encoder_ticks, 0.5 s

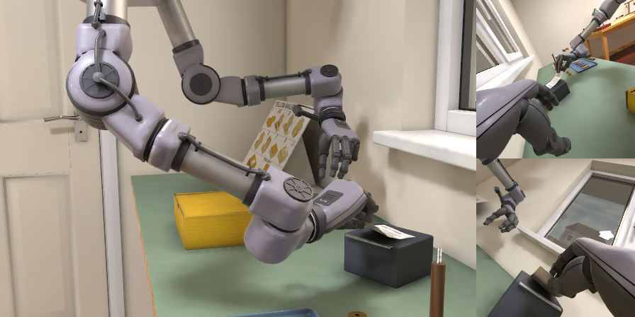R joints -8 23 70 142 -52 -126, 435 -238 916, 67 49 -56, 45 33 83, 0, tips 15 40 124, 21 54 125, 5 52 125, -12 41 61, -27 39 55. L joints 14 -5 83 46 -94 -67, 444 77 940, -18 -26 -95, -24 95 -21, 62, tips 15 -8 124, 24 -86 125, 5 -85 125, -11 -40 66, -27 -38 59. Torso joints 725. Base. Camera 187 -1172 1180, 4 99 -16, 100 -4 -1
1958,2313,2846,3669,1456,610,0,15,40,124,21,54,125,5,52,125,-12,41,61,-27,39,55,2208,1995,2988,2577,979,1288,62,15,-8,124,24,-86,125,5,-85,125,-11,-40,66,-27,-38,59,725,0,0,2048

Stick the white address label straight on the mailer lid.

1889,2365,3055,3656,1582,712,1,15,43,123,21,53,125,5,51,125,-11,41,61,-27,39,55,2207,1994,2989,2576,979,1288,63,15,-8,124,24,-86,125,5,-86,125,-11,-40,65,-27,-38,59,725,0,0,2048
